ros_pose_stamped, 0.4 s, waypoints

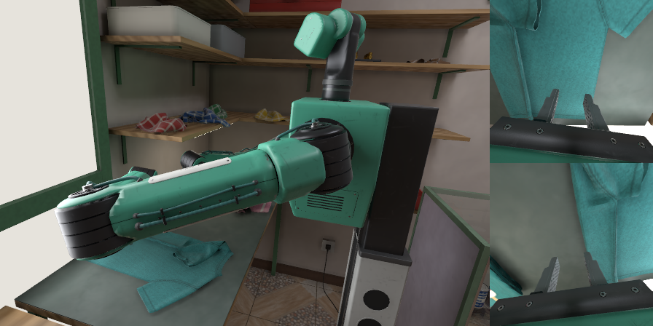R 549 -87 903, 20 -4 -98, 18 98 0, 41. L 605 127 898, 20 -4 -98, 20 98 0, 41. Base. Camera 77 773 1387, 26 -92 -28, -96 -28 5
right_pose: {position: {x: 0.5495, y: -0.0870, z: 0.9029}, orientation: {x: 0.088, y: 0.991, z: -0.011, w: 0.104}}
right_gripper: {position: 0.0411}
left_pose: {position: {x: 0.6050, y: 0.1273, z: 0.8981}, orientation: {x: 0.100, y: 0.990, z: -0.009, w: 0.103}}
left_gripper: {position: 0.0411}
base: {forward: 0.0000, left: 0.0000, turn_left: 0.000}

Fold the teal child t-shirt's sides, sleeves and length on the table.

right_pose: {position: {x: 0.5518, y: -0.0831, z: 0.9019}, orientation: {x: 0.088, y: 0.991, z: -0.011, w: 0.102}}
left_pose: {position: {x: 0.6070, y: 0.1312, z: 0.8956}, orientation: {x: 0.100, y: 0.990, z: -0.009, w: 0.103}}
base: {forward: 0.0234, left: 0.0408, turn_left: 0.003}
